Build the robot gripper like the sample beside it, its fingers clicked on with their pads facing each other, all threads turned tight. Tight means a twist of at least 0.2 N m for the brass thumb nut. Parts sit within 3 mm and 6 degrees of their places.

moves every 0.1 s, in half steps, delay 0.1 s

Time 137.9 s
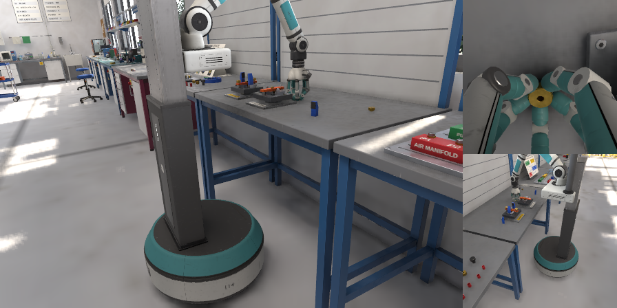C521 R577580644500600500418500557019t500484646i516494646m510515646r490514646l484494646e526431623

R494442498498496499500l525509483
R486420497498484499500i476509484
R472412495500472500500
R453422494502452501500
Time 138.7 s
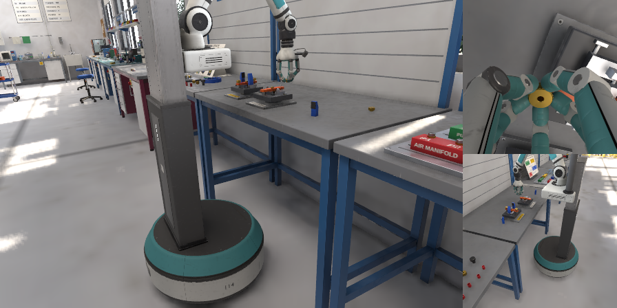C521 R561555642500600500400500505018t500484646i516494646m511515646r490515646l484494646e506413617

R466514493500462500500
R483516495499482502500
Ri477510483m487479484l524510483
hold
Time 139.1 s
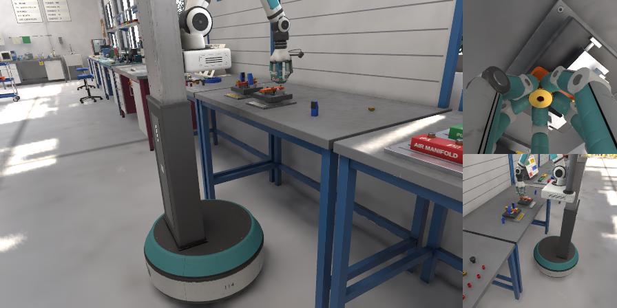C521 R555557641500600500402500480018t500484646i516494646m510515646r490514646l484494646e502411616

R499498497502500501500
hold
hold
R500502500
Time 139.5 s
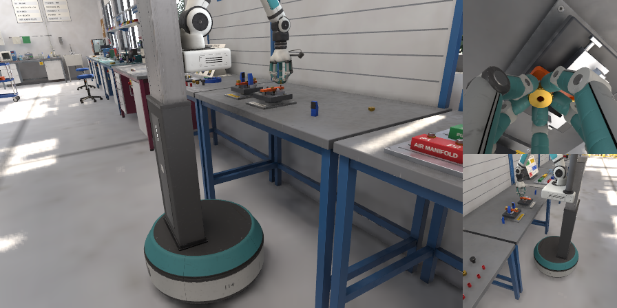C521 R555557641500600500402500480018t500484646i516494646m511515646r490514646l484495646e502411616

R501506498503500499500
R499508497
R497508497502500501500i477511484
R498508499
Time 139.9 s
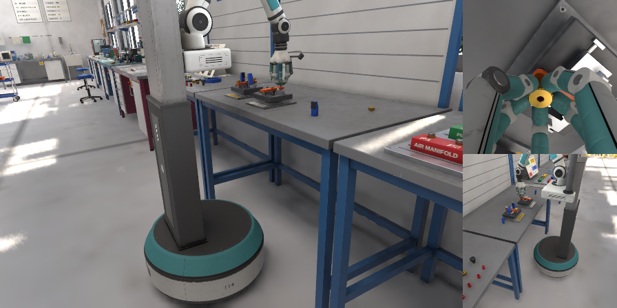C521 R555559642500600501402500480018t500484646i516494646m511515646r490514646l484495646e503411616

R501506498500508500500
R499504497500544500500
R499500497501582498500
R499500497500600500500
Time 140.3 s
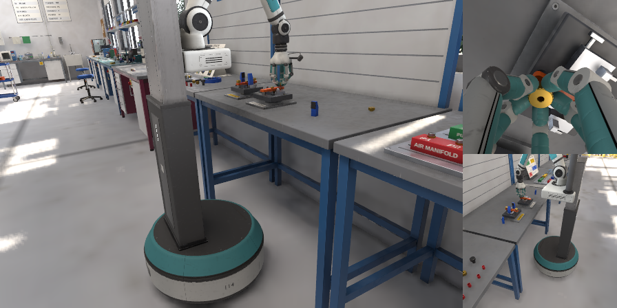C521 R555560642500600502400500502019t500484645i516494646m511515646r490515646l484495646e505412617

R499500497500602500500
R499500497500600500500
R499500497500600500500
R499500497500602500500
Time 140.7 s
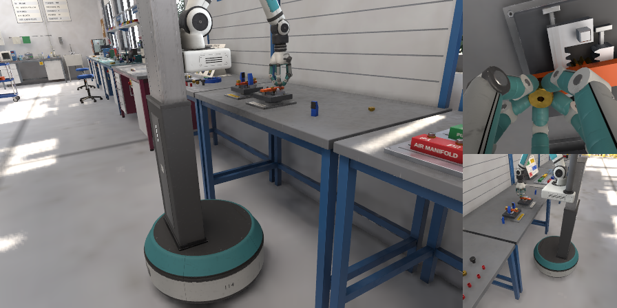C521 R555560641501600501428500569019t500484645i516494646m511515646r490515646l484495646e504412617

R499500497500602500500i477511484r512477483l524508483
R498500499500600500500
R498500499500600500500
R498500499501600498500
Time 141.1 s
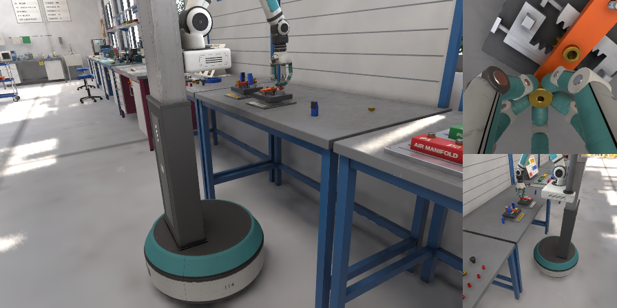C521 R555560641501600500494500600018t500484646i516494646m511515646r490514646l484494646e504412617

R498500499501602498500
R498500499500604500500
R498500499500604500500
R498500499500604500500
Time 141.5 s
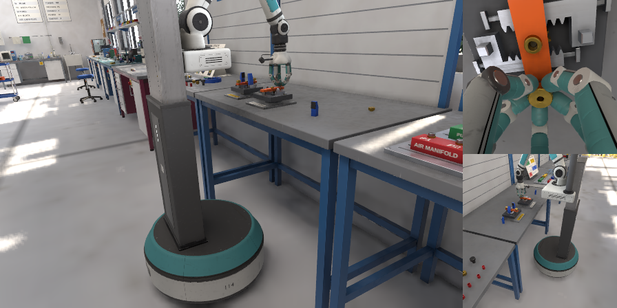C521 R555560641501600498564500576018t500484646i516494646m511515645r490514646l484494646e504412618

R498500499500606500500t500517490l524510483
R498500499500606500500
R498500499500608500500
R498500499500610500500
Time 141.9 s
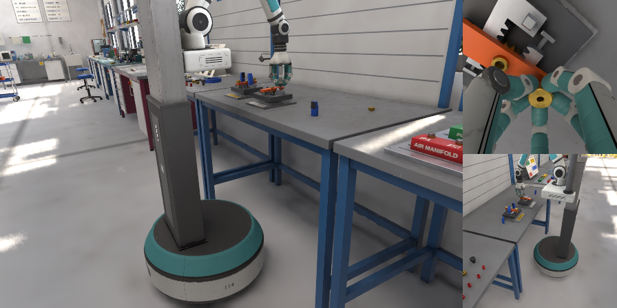C521 R555560641500600498600500509018t500484646i516495646m510515646r489514646l484494646e504412618

R498500499501610498500
R498500499501610498500
R498500499500610500500
R501500498502610501500
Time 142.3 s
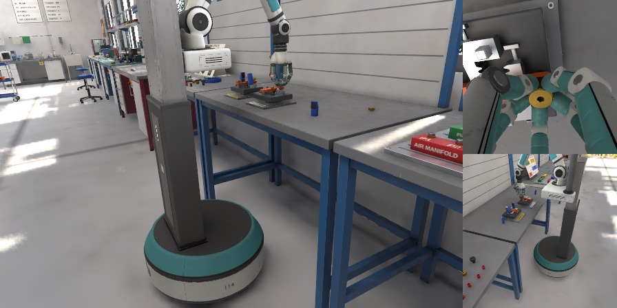C521 R555560642499600499575500434019t500484645i516495646m510515646r489514646l484495646e505412618

R501500498500610500500
R498500499500612500500
R500500500500610500500
R501500498501610498500m488478484l523511483
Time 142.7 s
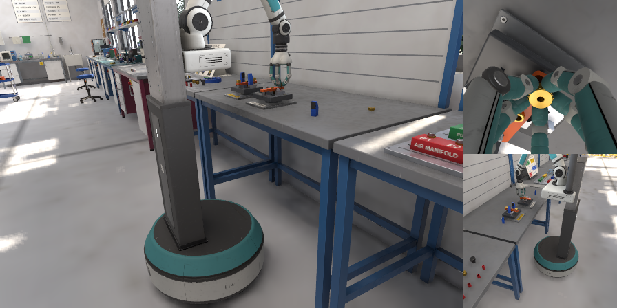C521 R555560642498600500503500400019t500484645i516495646m511515646r490514646l484495646e505413618

R499500497501610498500
R499500497500608500500
R499500497500592500500
R499500497500554500500i477512484l524508483
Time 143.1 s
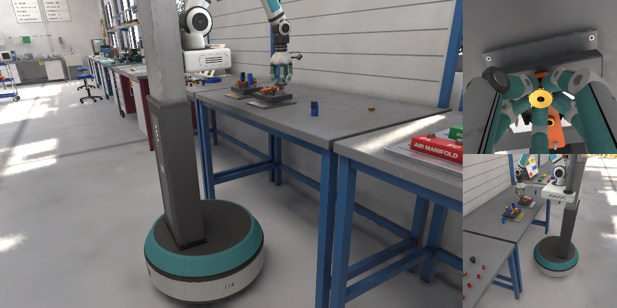C521 R555560642499600501431500427019t500484645i516495646m511515646r490514646l484496646e505412617

hold
hold
Rt500515491i479510486m488480486r512479485l522508485
R499500497500496500500t500507496i490505494m494491494r506490494l510504494
Rt500499500i499500500m500499500r500499500l500501500
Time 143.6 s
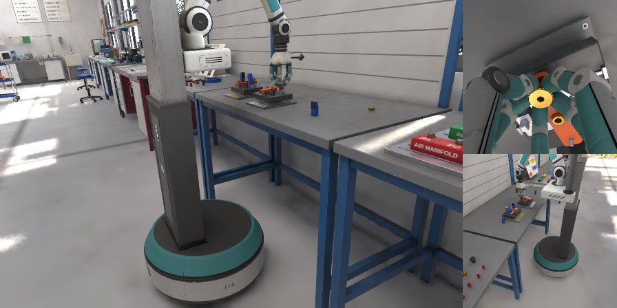C521 R555560642499600501421500439019t500484646i516495646m511515646r490514646l484495646e505412617

Ri501500500m501500500r500501500l499500500
R498500499502488501500m501500500
R498502499503472499500t500500499i501500499m501500499r500500499l500500499
R499500497501440498500t500498499i501500499m501501499r499501499l499500499
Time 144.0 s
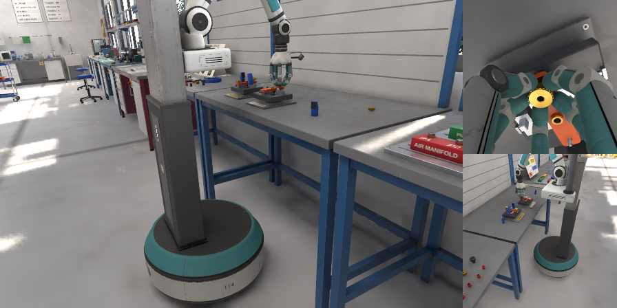C521 R555560642499600501423500436023t500482646i518494646m512516646r489516646l482495646e505412617

R499498497499408497500t500497500i503499500m502502500r498502500l497499500
R499496497499392497500t500497500m501502500
R497494497499388497500i501499500m500501500l498500500
R497496497501390498500i501499500l498499500
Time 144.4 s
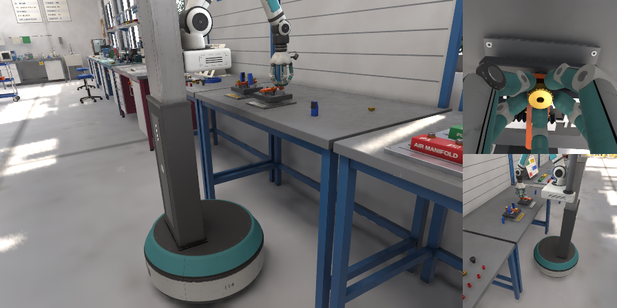C521 R555560642500600501473501404027t500479645i520494646m514518646r487518646l480494646e505412617

R499498497500394500500t500499500m500500501
R501498498500396500500t500498501i501500501
R501498498500394500500r499501500
R499498497500392500500i501500500
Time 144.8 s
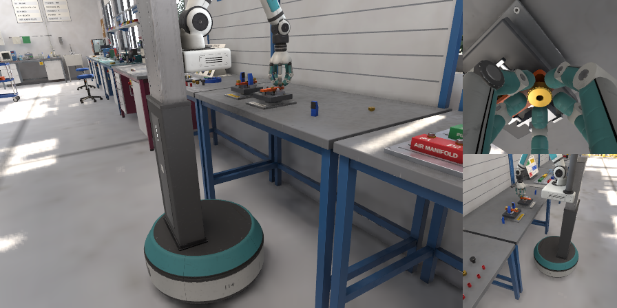C521 R555560642500600500550500413029t500478646i521493646m513519647r487518646l478493646e504412617

R499500497500392500500
R499500497500392500500
R499498497500392500500
R498498499500392500500
